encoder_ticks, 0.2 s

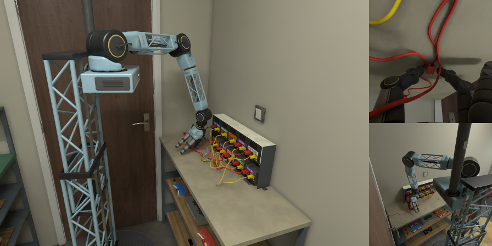R joints -49 85 -21 92 -85 -42 -78, 514 395 28, -20 32 -93, -85 -53 0, 30, tips 0 -28 176, 30 124 158, 0 25 178, -30 125 157. Torso joints 954. Base. Camera 285 -1076 737, 11 94 -34, 99 -11 2
1495,3019,1813,3090,1077,1574,1164,30,0,-28,176,30,124,158,0,25,178,-30,125,157,954,0,0,2048

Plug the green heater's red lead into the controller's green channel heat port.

1496,3027,1815,3083,1079,1576,1163,30,0,-28,176,30,126,156,0,26,178,-30,125,157,954,0,0,2048
